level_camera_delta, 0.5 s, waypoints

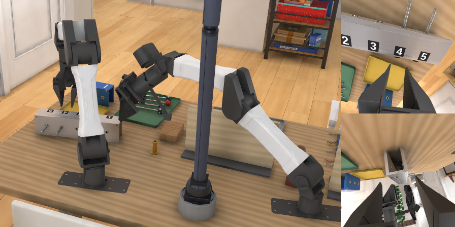R -109 737 1449, -74 66 8, -11 -1 -99, 75. L -309 749 1525, 1 100 8, -99 0 11, 33. Camera 1634, 2 45 89, 100 -5 0

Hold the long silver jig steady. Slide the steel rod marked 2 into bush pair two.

R496506502501500502500 L500506499
